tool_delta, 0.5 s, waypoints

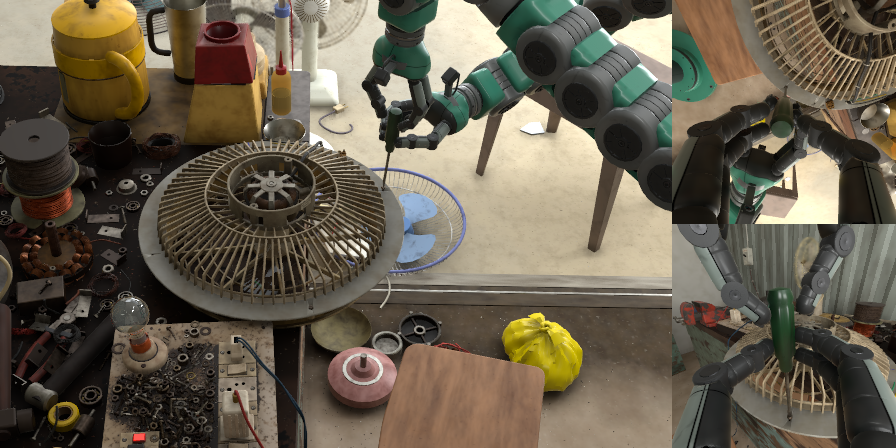R 123 982 1293, -77 -1 -63, -63 -6 77, 18, tips 0 -17 145, 12 17 147, -12 18 146. L 119 936 1288, -3 100 2, -86 -4 51, 27, tips 0 22 146, 12 -22 146, -12 -22 147. Camera 1163, 2 67 74, 100 -3 0

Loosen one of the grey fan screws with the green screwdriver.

R500500500500500500485t500515494i500487495m500489496 L500500500500500500483t500490498i500508500m500510499
